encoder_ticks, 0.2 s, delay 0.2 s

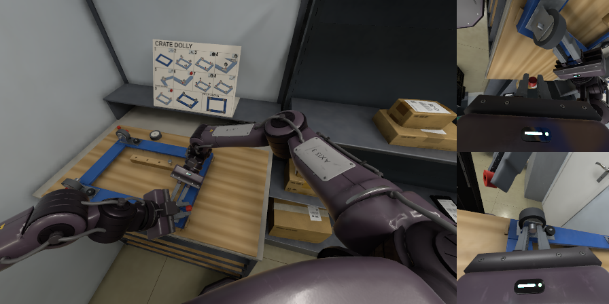R joints 80 11 -113 56 -49 67 -10, 453 56 81, -60 66 -46, 52 75 40, 16. L joints 69 58 -84 134 -47 -17 54, 380 21 146, 25 -60 -76, 94 -3 33, 17. Torso joints 772. Base. Camera 132 -26 642, 63 -23 -74, -34 -94 0
2963,2169,758,2689,1495,2813,1932,16,2829,2706,1095,3569,1513,1850,2661,17,772,0,0,2048

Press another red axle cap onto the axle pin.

2961,2169,760,2690,1496,2813,1933,0,2832,2782,1138,3573,1437,1918,2989,0,772,0,0,2048
